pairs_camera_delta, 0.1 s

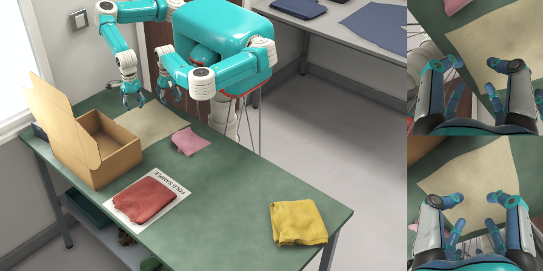R -295 -134 1931, 3 76 65, 47 -58 67, 53, tips 0 -33 123, 33 0 123, 0 33 123, -33 0 123. L -147 -157 1951, 2 76 65, -45 58 -67, 53, tips 0 33 123, 33 0 123, 0 -33 123, -33 0 123. Base. Camera 1257, -3 -76 -64

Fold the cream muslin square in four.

R: position x=+0 y=+5 z=+0 rotation rx=+0.2 ry=+3.5 rz=+2.9 thumb thumb_x=+0 thumb_y=+0 thumb_z=+0 index index_x=+0 index_y=+0 index_z=+0 middle middle_x=+0 middle_y=+0 middle_z=+0 ring ring_x=+0 ring_y=+0 ring_z=+0 | L: position x=-2 y=+2 z=+6 rotation rx=-0.4 ry=-1.3 rz=-0.8 grip=+1 thumb thumb_x=+0 thumb_y=+1 thumb_z=+0 index index_x=+0 index_y=+0 index_z=+0 middle middle_x=+0 middle_y=+0 middle_z=+0 ring ring_x=+0 ring_y=+0 ring_z=+0 | base forward=+0 left=+0 turn_left=+0.0
